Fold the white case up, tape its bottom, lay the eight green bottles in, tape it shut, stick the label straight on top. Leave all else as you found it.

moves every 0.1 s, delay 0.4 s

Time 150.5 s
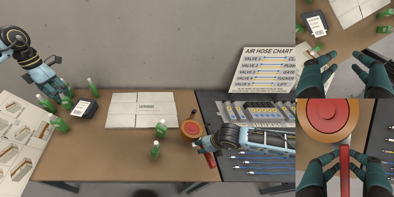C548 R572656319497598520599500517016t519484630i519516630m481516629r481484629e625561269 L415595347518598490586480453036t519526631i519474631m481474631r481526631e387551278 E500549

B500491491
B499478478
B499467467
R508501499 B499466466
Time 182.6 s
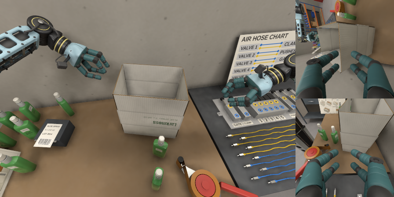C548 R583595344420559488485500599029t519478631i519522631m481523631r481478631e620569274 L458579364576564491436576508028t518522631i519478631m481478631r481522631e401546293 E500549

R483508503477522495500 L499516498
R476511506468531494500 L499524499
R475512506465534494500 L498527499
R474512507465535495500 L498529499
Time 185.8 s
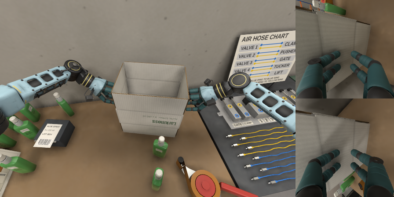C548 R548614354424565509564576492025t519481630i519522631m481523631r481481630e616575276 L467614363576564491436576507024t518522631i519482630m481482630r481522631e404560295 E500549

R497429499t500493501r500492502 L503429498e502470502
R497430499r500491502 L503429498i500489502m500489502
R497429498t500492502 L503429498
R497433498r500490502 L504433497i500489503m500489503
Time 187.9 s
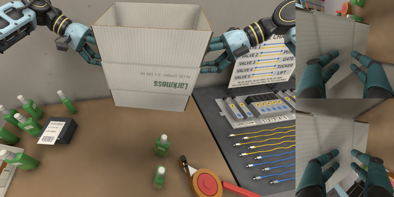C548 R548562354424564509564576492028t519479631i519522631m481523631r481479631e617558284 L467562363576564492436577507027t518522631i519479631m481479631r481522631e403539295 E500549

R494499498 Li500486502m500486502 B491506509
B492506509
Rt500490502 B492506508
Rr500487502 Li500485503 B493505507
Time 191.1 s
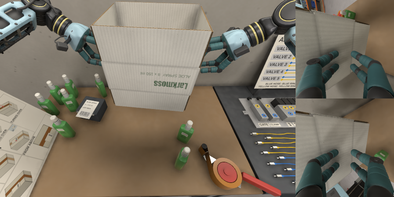C548 R548562354424564509564577492028t519478631i519522631m481523631r481478631e616558284 L466562363576564492436577507028t518522631i519478631m481478631r481522631e403539294 E500549

Rt500504499r500507499 B494504507
Ri500495499 Li500487502m500489501 B493505508
Rt500495502i500501500m500500501r500497501 Li500490502m500492501 B492506508
Rt500493503i500503501m500503501r500493502 Li500492501m500494501 B491506508
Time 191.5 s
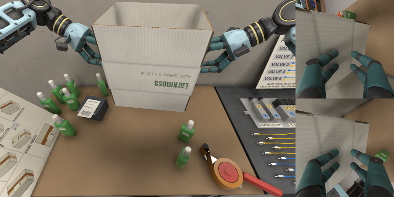C548 R548562354424564509564577492020t519483629i519519630m481520630r481483629e616558283 L467562363576564491436577507031t518522631i519475631m481475632r481522631e403539294 E500549

Rt500492503i500504501m500504501r500492503 Li500493501m500495501 B491506509
Rt500491503m500504501r500492503 Li500494501m500496501 B491506509
Ri500503501r500492503 Li500495501m500497501 B491506509
Rr500492503 Li500495501m500497500 B492506509
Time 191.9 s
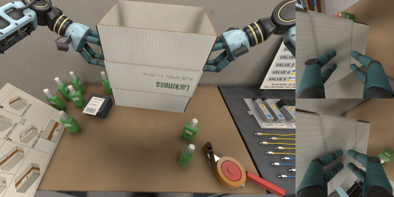C548 R548562354424564509564576492012t519488628i519516629m481516630r481489628e616558284 L467562363576564492436577507033t518522631i519472632m481472632r481522631e403539294 E500549

Rm500502500 Li500495500m500497500 B493505508
Ri500502500r500492502 Lm500497500 B493505507
Li500494501 B494504506
Rt500494502 Li500493501m500496501 B496503504
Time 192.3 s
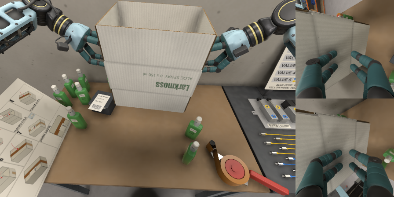C548 R548562354424564509564576492017t519486628i519519630m481519631r481487628e616558284 L467562363576564492436577507031t518522631i519475632m481475632r481522631e404539295 E500549

B497502503
hold
B495503505
B487509514
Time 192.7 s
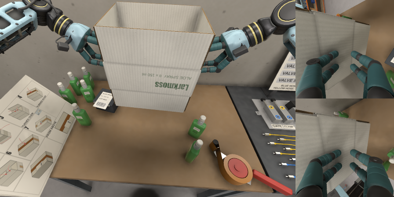C548 R548562354424564509564576492020t519484629i519521631m481521631r481485629e616558284 L467562363576564492436577507028t518522631i519478631m481478631r481522631e404539295 E500549

B477516523
B475517525
Lm500494502 B483512517
Li500492502
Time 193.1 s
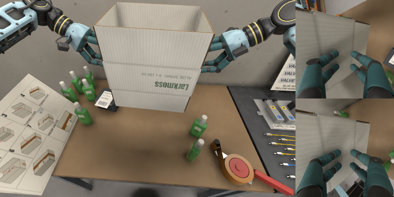C548 R547563354424564509564577492021t519484629i519521631m481521631r481484629e614558282 L467563362576565491436576507028t518522631i519478631m481478631r481522631e402539293 E500549

hold
hold
hold
hold
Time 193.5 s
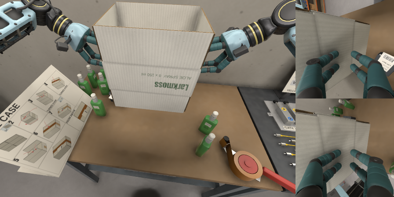C548 R548561355425565510565576493021t519484629i519521631m481521631r481484629e619558287 L468561363577564492437577508028t518522631i519478631m481478631r481522631e406539298 E500549

Li500491502
Lm500493502
hold
Lm500493501
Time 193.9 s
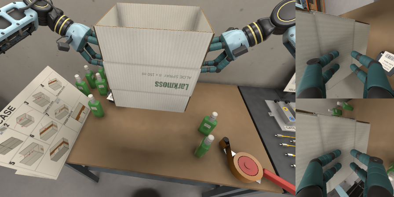C548 R547563353424564509564577492021t519484629i519521631m481521631r481484629e615558282 L467563362576565491436576507027t518522631i519479631m481479631r481522631e402539293 E500549

hold
Li500491502
Lm500492501
R497503497501499500500 L502502494
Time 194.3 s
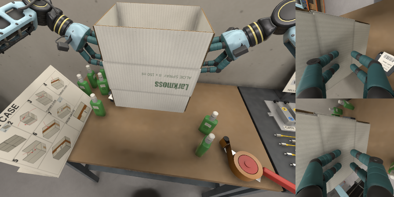C548 R548562354424564509564576492021t519484629i519521631m481521631r481484629e616558284 L467562363576564492436577507028t518522631i519478631m481479631r481522631e403539295 E500549

R501521499500495500500 L506520487500496500500
R506540501500492500500 L510539479500492500500
R509552502500489500500 L513552472500490500500
R509555502500489500500 L513554469500489500500
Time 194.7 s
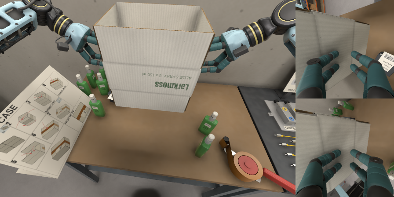C548 R548562354424564509564577493021t519484629i519521631m481521631r481484629e616558284 L467562362576564491436577507028t518522631i519478631m481478631r481522631e403539294 E500549

R509555501500488500500 L514553467500489500500
R508555501500488499500 L514554467500489500500m500492502
R508555501500488499500 L515554468500489500500
R508555502500489499500 L516554469500489500500i500491501
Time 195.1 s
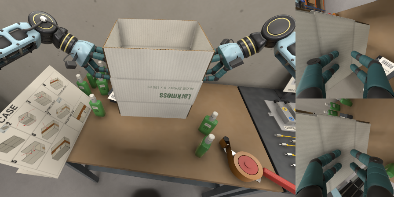C548 R551577355423564501564577499021t519484629i519521631m481521631r481484629e615563283 L470578355576565499435576500028t518522631i519478631m481478631r481522631e394545286 E500549

R507555502500489500500 L516553470500489500500
R506553501501489500500 L516552472500490499500i500491501
R503547500 L511546480
R500540498 L507539488500497500500
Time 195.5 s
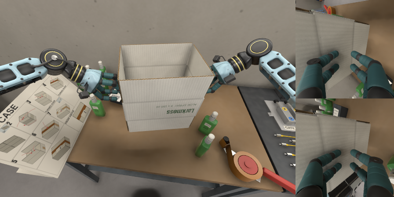C548 R555596356424564490564577508021t519484629i519521631m481521631r481484629e611569286 L475597345576565510436576492028t518522631i519478631m481478631r481522631e388550279 E500549

R498530498 L503530495
R497523498e495504502 L502523498i500492501
R497515498 L502515499
R499509498 L500509499i500493501
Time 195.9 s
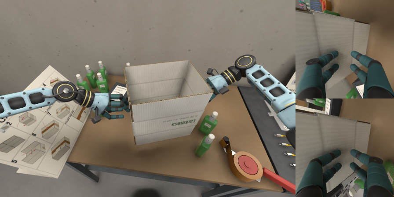C548 R557613357425564483562577514021t519484629i519521631m481521631r481484629e606574289 L478613339575564516437577486029t518522631i519477631m481477631r481522631e386554276 E500549

R506504500 L493504498
R514501501 L485499496
R523492504 L477491494i500495501m500496501
R526485504t500498501i500501501m500501501r500498501 L474485493i500503500m500503499
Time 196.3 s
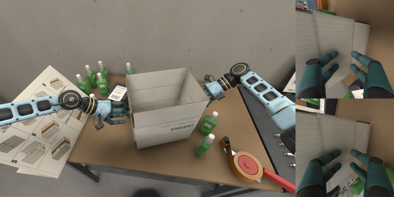C548 R557619357425564484562577514021t519484629i519521631m481521631r481484629e605575289 L478619338575564517437576486029t518522631i519477631m481477631r481522631e387556277 E500549

R519486503 L481487494i500506499m500506499
R510492500t500499500 Li500506499
Li500504499
hold
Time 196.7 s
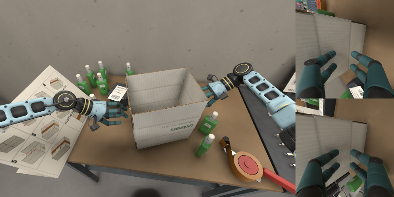C548 R562618358425564483562577514026t519479631i519521631m481521631r481479630e604575290 L473618337575565517437576486035t518522631i519471632m481472633r481522631e385557274 E500549

hold
hold
hold
hold
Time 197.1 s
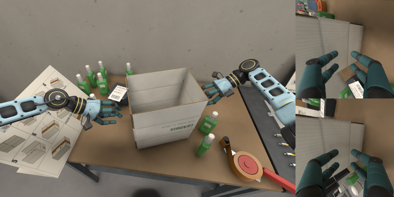C548 R566616359425564484563577514028t519478631i519522631m481522631r481478631e604573291 L469616336575565517437576486029t518522631i519477631m481477632r481522631e383555270 E500549

hold
R501496498t500501500i500498500m500498500r500501500 L499496499t500498500i500501500m500503499r500499500
R504477499t500505500i500494500m500494500r500505500 L495477498t500494500i500505500m500507499r500495500
R508460500 L491460497r500495500
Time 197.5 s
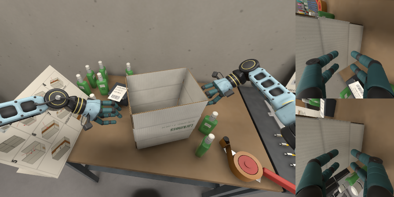C548 R566616359425564484563577514028t519478631i519522631m481522631r481478631e604573291 L469616336575565517437576486029t518522631i519477631m481477632r481522631e383555270 E500549

R508462500t500505500i500494500m500494500r500505500 L492462497t500495500i500505500m500505500r500495500
R504478499t500501500i500497499m500497499r500502500 L496478497t500497500i500505500m500504500r500495500
R501493498t500506498i500490496m500490496r500509497 L499493498t500498499i500502499m500502499r500498499
Rt500503500i500499500m500499500r500503500 Lt500494497i500508497m500508497r500492497
Rt500504499i500494498m500494498r500506498 Lt500499500i500502500m500501500r500499500
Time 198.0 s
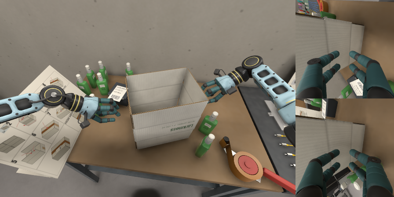C548 R567610359425564484563577514020t519482631i519518632m481518632r481481631e605571290 L468610336574565517437576486021t518517631i519481631m481482631r481519631e382554268 E500549

Rt500498501i500503501m500503501r500498501 Lt500501501
R500499498t500499501m500503501r500498501
Li500499501
Ri500502501 L501499499
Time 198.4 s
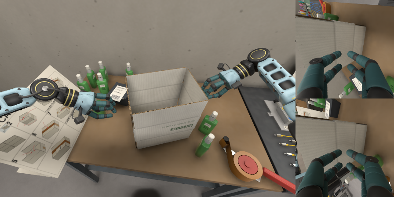C548 R569605359425564484563577514009t519487630i519511630m481511630r481487630e606569291 L467605336574565517437576486011t518513630i519485630m481487630r481514630e381552266 E500549

L501499499
hold
hold
hold
